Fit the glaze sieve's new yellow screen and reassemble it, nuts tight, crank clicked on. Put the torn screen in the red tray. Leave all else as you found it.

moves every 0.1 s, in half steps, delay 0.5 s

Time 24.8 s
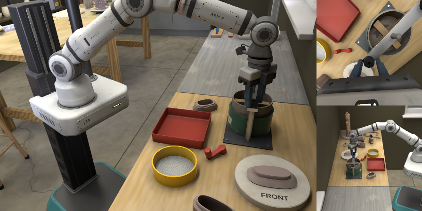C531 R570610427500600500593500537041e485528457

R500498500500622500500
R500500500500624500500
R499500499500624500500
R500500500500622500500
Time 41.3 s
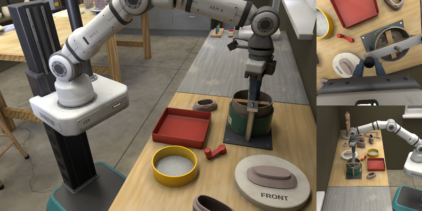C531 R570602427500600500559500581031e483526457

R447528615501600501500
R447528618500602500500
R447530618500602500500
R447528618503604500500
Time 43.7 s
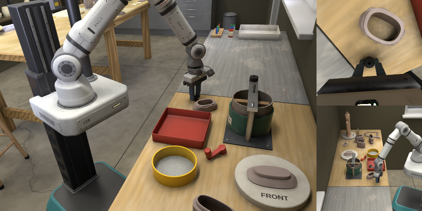C531 R533648508500600500428500431031e477515497

hold
hold
R500486500
R500472500
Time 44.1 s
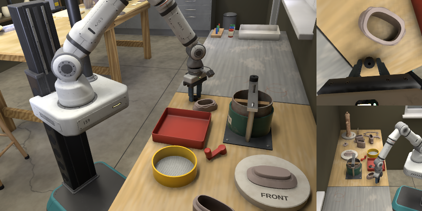C531 R533648508500600500427500432044e478516497

R501448499500502500500
R506426495500508500500
R518406487500520500500
R532398476500534500503
R554402462500556500500
R575414452500576500500
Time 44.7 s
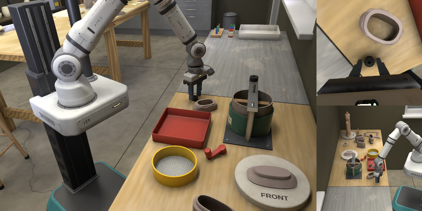C531 R534646508500600500427500432044e476514497

R590428441500592500500
R597440434500600500500
R598446433500604500500
R600446435500602500500
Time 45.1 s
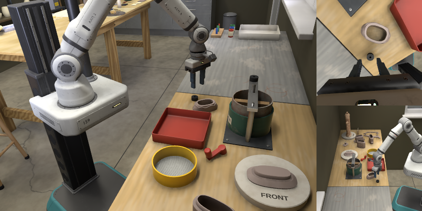C531 R537628506500600500418500442044e468507494

R596446436499600499500
R591450440499594499500
R576460450499580499500
R562476461500564500500
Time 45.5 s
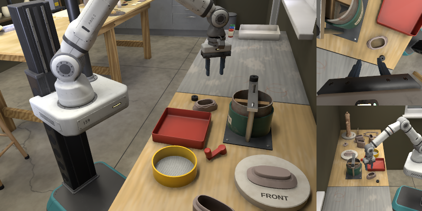C531 R555612494500600500400500501047e472510488

R544500471499544499500
R528524480500528497500
R515532492500516497500
R506526497
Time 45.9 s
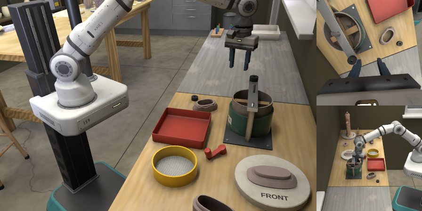C531 R575601481499600500425500567047e484522482

hold
R500506500
R500500500
hold
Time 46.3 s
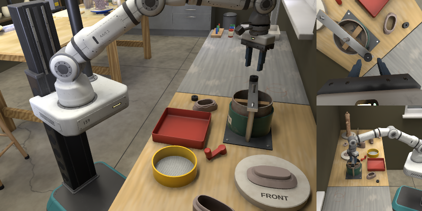C531 R585600474500600500453500588047e492533479

hold
hold
hold
R500506500
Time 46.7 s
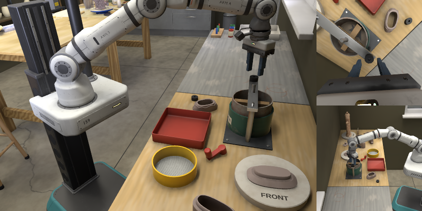C531 R585604474500600500456500590047e493534479

R500514500
R501524501
R501528501
R501526501
R500516500500500500473
R500508500
hold
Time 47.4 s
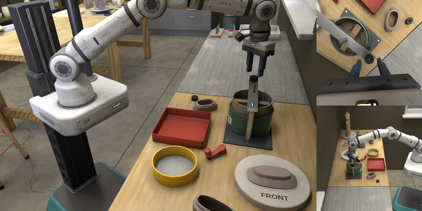C531 R586605474500600500456500590047e493534479

hold
hold
hold
hold
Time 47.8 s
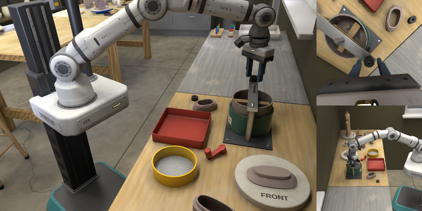C531 R586610474500600500456500590047e494536479

R499500501500452500500
R499500501499404501500
R500498500499382501500
R500498500499382501500
R500498500499380501500
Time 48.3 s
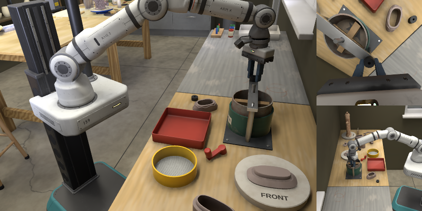C531 R586610474500600500456500590030e494536479

R500498500499380501500
R500498500499380501500
R500498500499382501500
R500498500497382500500
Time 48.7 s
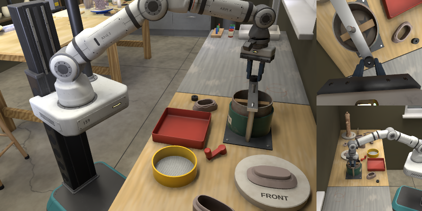C531 R586610474500600500416500554030e494536479

R500498500497380500500
R500498500497380500500
R500498500499380501500
R500498500497380500500
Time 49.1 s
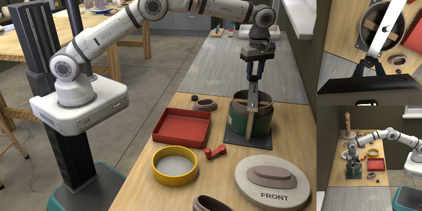C531 R586610474500600501404500472030e494536479

R500498500499382499500
R500498500499382499500
R500498500499380499500
R500498500499380499500
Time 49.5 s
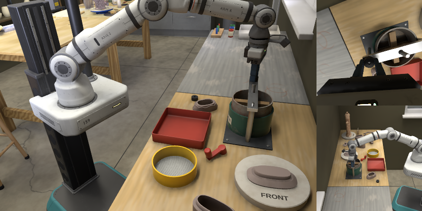C531 R586610474500600501459500409030e494536479

R500498500499380499500
R500498500499382499500
R500498500499382499500
R500498500499380499500
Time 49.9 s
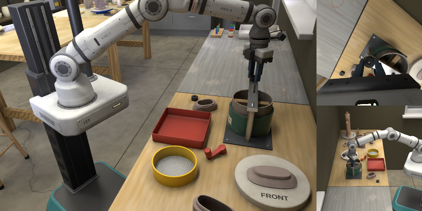C531 R586610474499600501541501409030e494536478

R499498501499380499500
R499498501499380499500
R499498501501382499500
R499498501501382499500
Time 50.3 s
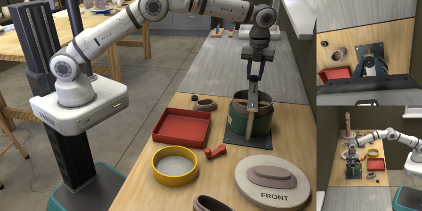C531 R586610474499600500596501472030e494536479

R499498501500388500500
R499498501500428500500
R499498501501472499500
hold
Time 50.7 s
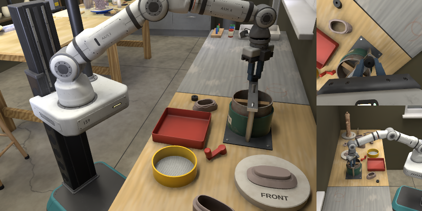C531 R586610474499600500584501555030e494536479

hold
R499498501501550499511
R499498501501598499500
R499498501501622499500
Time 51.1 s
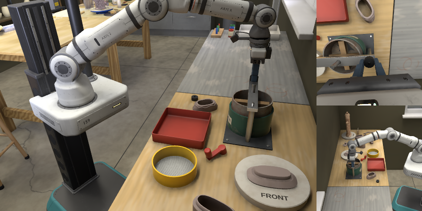C531 R586610474500600500527501596030e494536479

R499498501501624499500
R500500500501624499500
R501500499500624500500
R500500500500624500500
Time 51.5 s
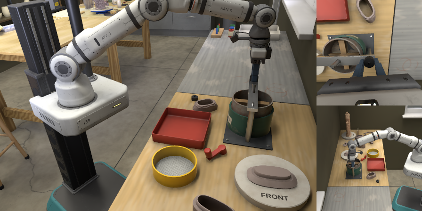C531 R586610474500600500536501593030e494536479

R500500500500624500500
R499500501500622500500
R500500500500622500500
R500500500500624500500
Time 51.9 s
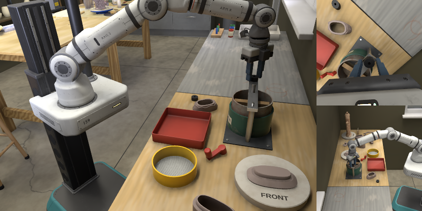C531 R586610474500600500595500532041e494536479

R500498500501624499500
R500498500501622499500
R499498499500622500500
R500500500500624500500
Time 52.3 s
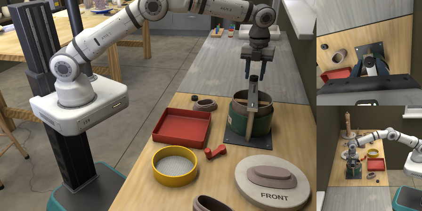C531 R586610474500600500585500447041e494536479

R500500500500624500500
R499500501500622500500
R499500501500622500500
R500500500501622499500
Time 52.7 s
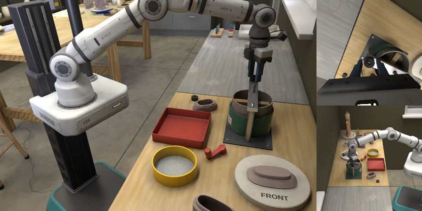C531 R586610474500600500512500401041e494536479

R500500500501624499500
R499498499500624500500
R500500500500622500500
R500500500500622500500
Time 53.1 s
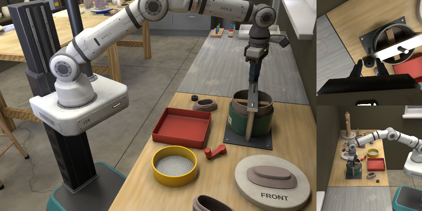C531 R586610474500600500431500428041e494536479

R499500501500624500500
R500498500500624500500
R500498500500614500483
R500500500500574500500
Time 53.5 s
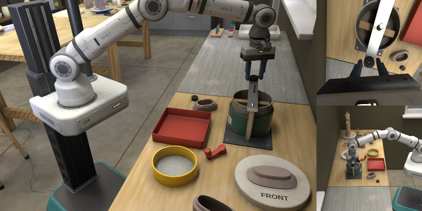C531 R586610474500600500400500508041e494536479

R500500500499520499500
R500500500499456499500
R499498501500406500500
R500500500500382500500
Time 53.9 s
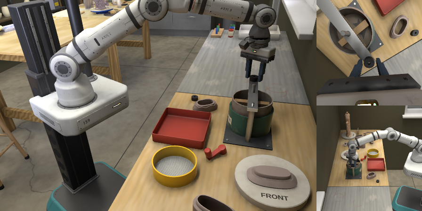C531 R586610474499600500443500582041e494536479

R500500500500378500500
R500498500500376500500
R500498500500376500500
R500498500500378500500
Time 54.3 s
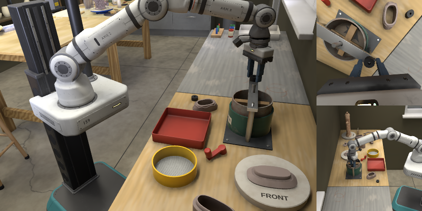C531 R586610474500600500460500592041e494536479

R500498500499378501493
R500498500499376501504
R500498500499376501500
R500498500499376501500
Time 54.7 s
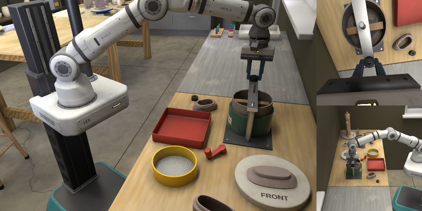C531 R586610474500600500404500529030e494536479

R500498500499378501500
R500498500499378501500
R500498500497376500500
R500498500497376500500
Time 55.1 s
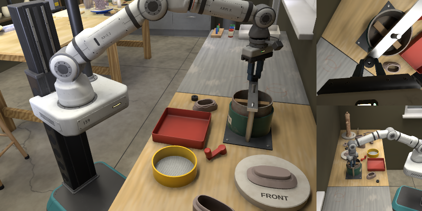C531 R586610474500600500417500444030e494536479

R500498500497376500500
R500498500499378499500
R500498500499378499500
R500498500499376499500
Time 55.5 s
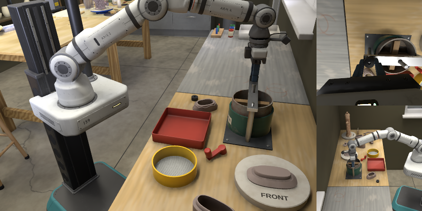C531 R586610474500600501491501400030e494536479

R500498500499376499500
R500498500499376499500
R500498500499378499500
R499498501499378499500
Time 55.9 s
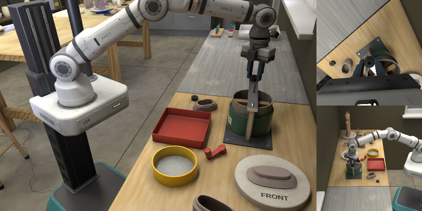C531 R586610474500600501571501430030e494536478

R499498501499376499500
R499498501500376500500
R499498501500386500500
R499498501500426500500
